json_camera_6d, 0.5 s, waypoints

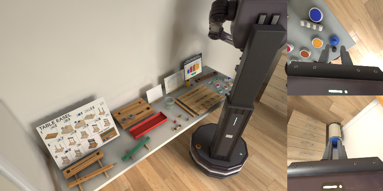R 1120 -82 1381, 20 24 95, -97 -12 23, 12. L 826 -149 1548, 6 75 66, 98 7 -17, 28. Base. Camera 1797, -7 -75 -66
{"right": {"position": [1.120, -0.082, 1.381], "rotation": [-0.168, 0.963, -0.208, -0.966, -0.119, 0.230], "gripper": 0.012}, "left": {"position": [0.826, -0.149, 1.548], "rotation": [0.177, -0.659, 0.731, 0.982, 0.074, -0.172], "gripper": 0.028}, "base": [0.000, 0.000, 0.000]}

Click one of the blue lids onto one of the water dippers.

{"right": {"position": [1.120, -0.082, 1.381], "rotation": [-0.168, 0.963, -0.208, -0.966, -0.119, 0.230], "gripper": 0.000}, "left": {"position": [0.827, -0.112, 1.581], "rotation": [0.177, -0.661, 0.729, 0.982, 0.069, -0.176], "gripper": 0.028}, "base": [0.000, 0.000, 0.000]}
